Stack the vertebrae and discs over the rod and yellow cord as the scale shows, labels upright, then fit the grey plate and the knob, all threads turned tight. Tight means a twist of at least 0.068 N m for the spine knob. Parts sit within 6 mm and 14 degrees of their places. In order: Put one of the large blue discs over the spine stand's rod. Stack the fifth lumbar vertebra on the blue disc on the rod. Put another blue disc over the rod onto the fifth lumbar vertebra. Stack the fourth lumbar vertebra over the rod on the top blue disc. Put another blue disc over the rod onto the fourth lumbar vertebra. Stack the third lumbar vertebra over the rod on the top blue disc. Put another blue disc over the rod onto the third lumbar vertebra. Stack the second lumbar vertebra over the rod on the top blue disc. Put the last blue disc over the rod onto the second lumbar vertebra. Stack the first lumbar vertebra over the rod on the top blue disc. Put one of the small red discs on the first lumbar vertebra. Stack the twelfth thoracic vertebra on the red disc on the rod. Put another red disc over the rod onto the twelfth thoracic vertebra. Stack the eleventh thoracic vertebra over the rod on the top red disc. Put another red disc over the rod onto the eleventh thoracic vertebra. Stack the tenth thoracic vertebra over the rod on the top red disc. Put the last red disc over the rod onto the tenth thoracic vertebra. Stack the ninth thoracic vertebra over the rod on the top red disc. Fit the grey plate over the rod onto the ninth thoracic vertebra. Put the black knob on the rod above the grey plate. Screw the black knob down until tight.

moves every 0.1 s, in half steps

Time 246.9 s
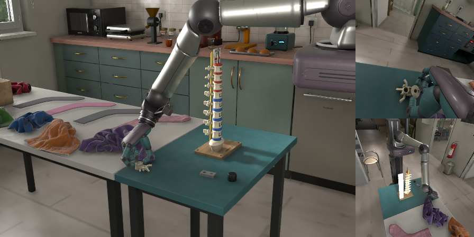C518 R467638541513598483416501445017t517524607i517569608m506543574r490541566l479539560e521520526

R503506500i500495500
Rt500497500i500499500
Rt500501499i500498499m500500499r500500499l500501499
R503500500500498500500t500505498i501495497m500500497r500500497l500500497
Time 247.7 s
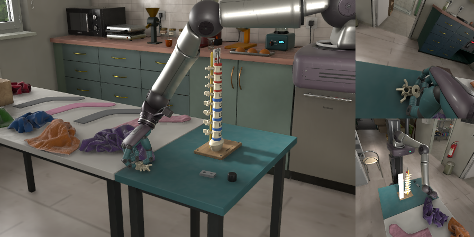C518 R467639541513598483417501445013t517526606i518566607m506544570r490541562l479539556e521521527

Rm500500497r500500497l500500498
Rm500500497r500500497l500500498
hold
Rt500507497m500500497r500501497l500501498
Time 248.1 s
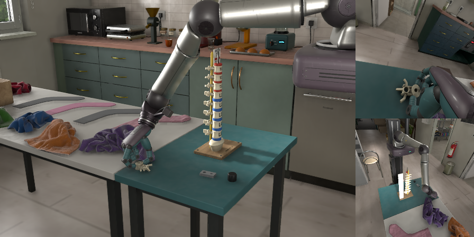C518 R467639541513598483417501445013t518527606i518566608m506544566r490540559l479540553e521521527

R503494500
R503488500500504500500
R504480501500508500500m500501498r499501499l500501499
R511466503501522499500e494456480
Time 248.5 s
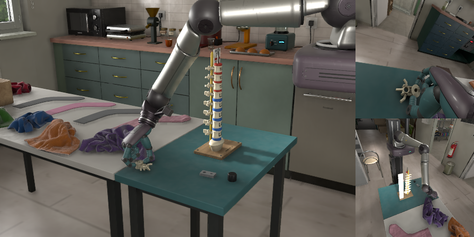C518 R468638541512598483416501446013t518527606i518566608m506544564r490541557l479541552e521520526

R520448503504540496500
R528432505504558493500
R535422504504570490500
R541418506503576489500e509384453
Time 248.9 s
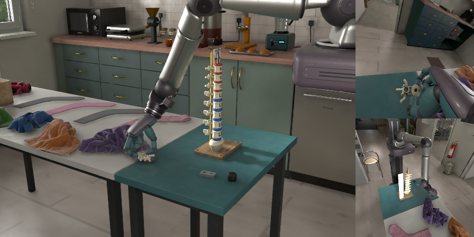C518 R471628541511598482404505472014t518527606i518566608m506545563r490542556l478541551e520505521

R541414506501578487500e516386449
R544408506501578487500
R544402509500578489500
R547398512498578490500
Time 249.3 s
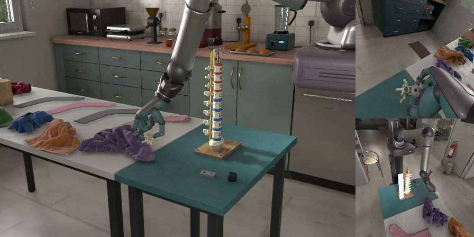C518 R477614542508597478402512516014t518527606i518566608m506545563r490542556l478541551e523486513

R547394515498576490500
R548390516497574492500
R548388519496572493500
R551388522497568494500
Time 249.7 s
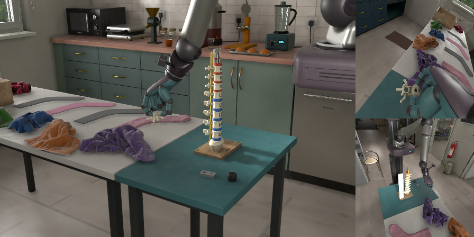C518 R485596545502597474418517555014t518527606i518566608m506545563r490542556l478541551e533466509

R554388525499566496500
R558388529501566499500
R561390534503566500500
R566394536504568501500e615410553
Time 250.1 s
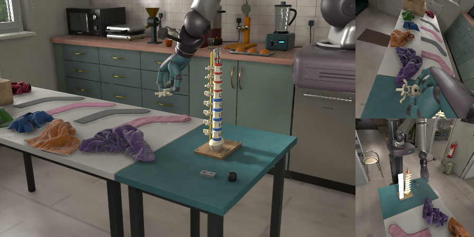C518 R493578549493596474445518582014t518527606i518566608m506545563r490542556l478541551e549447516

R570398540504570501500e609424528
R573404540506572503500
R577410541507574501500
R578418543508576500500
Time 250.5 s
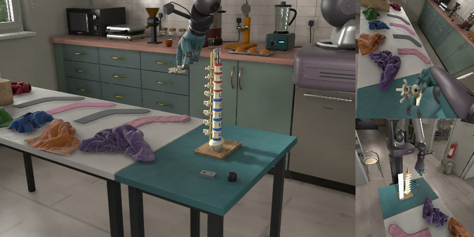C518 R504562556483597483482514597014t518527606i518566608m506545563r490542556l478541551e566436518

R580426544508578500500
R580434544510578498500
R580442544511580497500
R580450544511580497500
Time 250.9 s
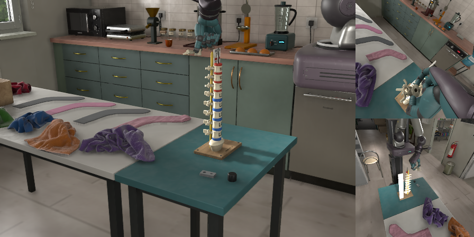C518 R515552562478598495520510597014t518527606i518566608m506545563r490542556l478541551e576431515

R578460543513580496500
R573472540510574496500
R563486536508566494500
R547496526506550494500
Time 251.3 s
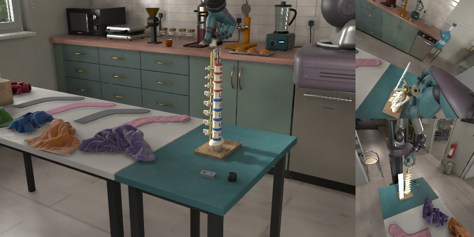C518 R529545570482598511564503577014t518527606i518566608m506545563r490542556l478541551e577431515

R530504518504532496500
R517508508
hold
R504502501500502500500
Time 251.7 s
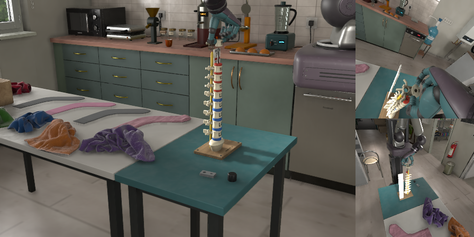C518 R533546573486598515574500567014t518527606i518566608m506545563r490542556l478541551e574432516

hold
hold
R501500499500506500500
R500502497500510500500
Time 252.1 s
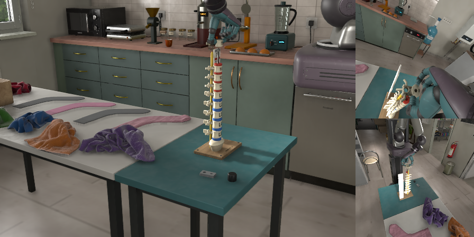C518 R533546573486598515575500566014t518527606i518566608m506545563r490542556l478541551e574432516

R500508497e480508495
R500514500
R501516501500502500500
R503518500
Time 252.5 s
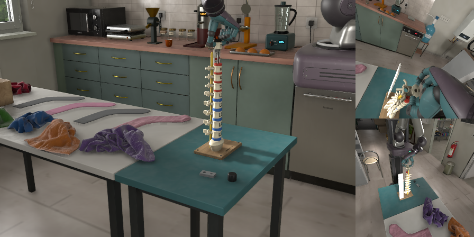C518 R532549573487598516577500563014t518527606i518566608m506545563r490542556l478541551e571433515

R503522500
R504526499
R503530500
R503532500
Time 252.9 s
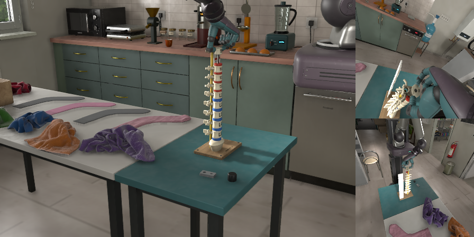C518 R532553572487598516577500563014t518527606i518566608m506545563r490542556l478541551e568435516

R503532500
R503528500
R504524501
R504518501
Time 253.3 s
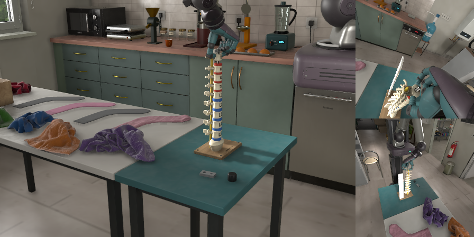C518 R532558572487598516577500563014t518527606i518566608m506545563r490542556l478541551e564437517

R503512500
R503508500
R503504500
hold
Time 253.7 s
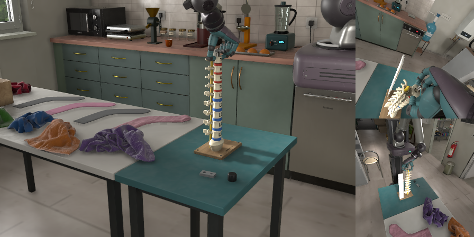C518 R532559572487598516577500563014t518527606i518566608m506545563r490542556l478541551e562438517

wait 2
Rt500504499i500495498
Rt500500501i500499500
Rt500498500i500502500
Rt499495500i500504500
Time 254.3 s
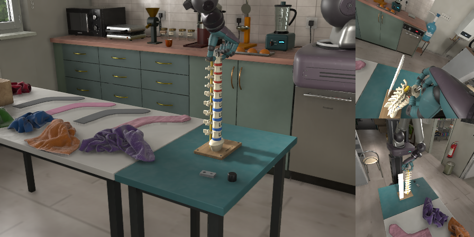C518 R532559572487598516577500563015t517526607i518567608m506545563r490542556l478541551e562438517

Rt499493501i499507500m500499503r500499502l500499501
Rt499495499i499506499m500499506l500499504
Rt500499499i499503499m500500507r500499506l500499503
Rm500500506r500499504l501499506
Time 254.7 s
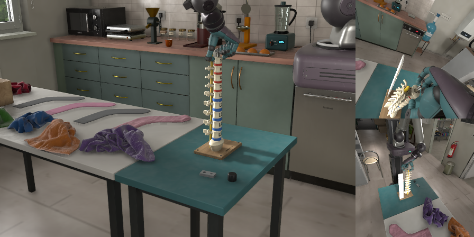C518 R532559572487598516577500563024t517520607i517574607m506544568r490541559l478540554e562438517

Rm500500506l501499504
R503498500r500500502l501499504
R504498499r500500502
R507502493
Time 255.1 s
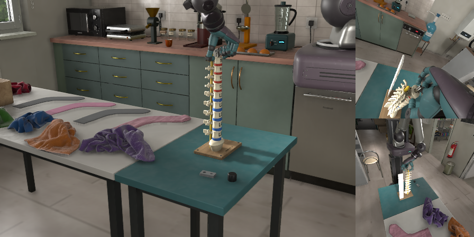C518 R532559572487598516577500563022t517521606i517573607m506543574r490540563l479539559e562438517

R510516479500498500500r500500502
R511538460500494500500r500500502
R510566440499488499500t500501500i500499500
R506592425499484499500t500504499i500496499m500500499r500501500l500500499
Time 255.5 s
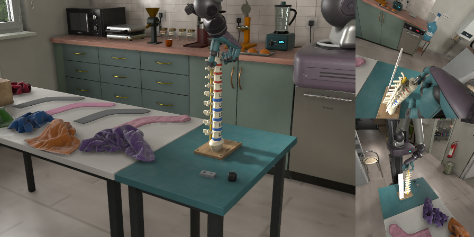C518 R534565567487598515576500565022t517521606i517573607m506544574r490540565l479539559e560439515

R499610418499482499500t500502500i500499500m500500501r500500501l501500500e417560459
R494620414499482499500t500505499i500496499m500500499r500500499l500500499e409574448
R490622415497480497500t500500501i500499500m500500501r500500501l500500501e407586441
R487624418496480499500t500503500i500496500m500500498r500500499l500500499e411596439
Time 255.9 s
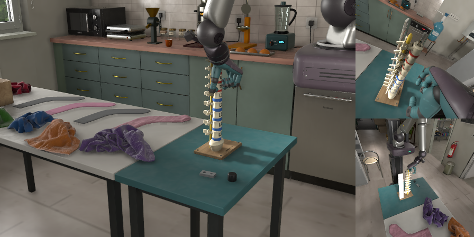C518 R532583553487598513568499573016t517525606i517570606m506544574r490540565l478539559e545450508

R483624420496478499500t500497501i500502501m500500501r500500501l500500501e418604435
R482626421497478497500e427610432
R479626421497478497500e437616430
R478626423496478496500t500499500e447620432
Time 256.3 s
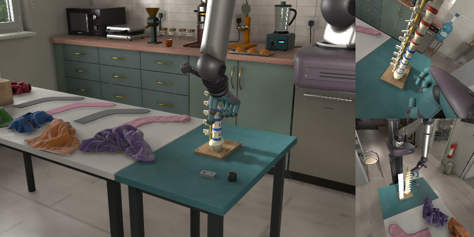C518 R529604540487599510559499581019t517523607i517571607m506544574r490540566l478539560e533468497

R476626424496478496500
R479622427496476496500
R483606437497478497500
R488580452499484499500
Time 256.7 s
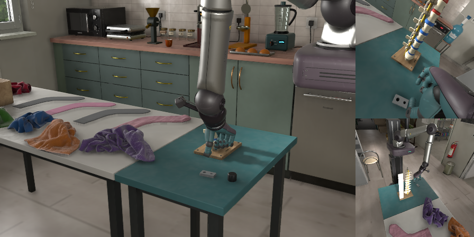C518 R525624528489599507548500588020t517523606i517571607m506544574r490540566l478539560e526487486

R492550470499490499500
R497526486
hold
hold
